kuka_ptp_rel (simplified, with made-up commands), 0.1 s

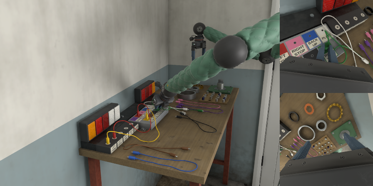R joints 50 5 -36 78 34 -116 39, 888 6 254, 0 0 -100, 0 -100 0, 110. L joints 40 72 -72 94 60 -16 15, 767 558 55, 67 -24 -70, -33 -94 0, 13. Torso joints 900. Camera -275 1626 604, 71 -64 -30, -67 -74 -3

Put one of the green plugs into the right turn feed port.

R: PTP_REL {A1 -0.02, A2 0.01, A3 0.01, A4 0.05, A5 0.00, A6 -0.01, A7 0.01}
L: PTP_REL {A1 -0.02, A2 0.02, A3 0.02, A4 0.03, A5 -0.07, A6 0.00, A7 0.07}
L: GRIP(0.3)
